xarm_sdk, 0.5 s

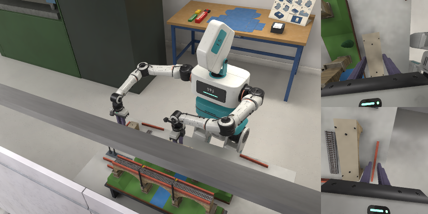R 450 -526 45, 0 0 -100, 16 -99 0, 21. L 398 -72 70, 0 0 -100, -99 -17 0, 62. Base. Camera 1363 680 1444, -57 -51 -64, -62 78 -8
right.set_servo_cartesian([450.1, -525.9, 44.8, -180.0, 0.1, 9.4])
right.set_gripper_position(140)
left.set_servo_cartesian([398.3, -71.5, 69.9, 179.9, 0.0, -80.4])
left.set_gripper_position(411)
base.move(0.0, 0.0, 0.0)

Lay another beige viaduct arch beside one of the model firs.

right.set_servo_cartesian([450.0, -526.0, 45.1, -180.0, 0.1, 9.4])
left.set_servo_cartesian([398.2, -71.6, 101.9, 179.9, 0.0, -80.5])
left.set_gripper_position(318)
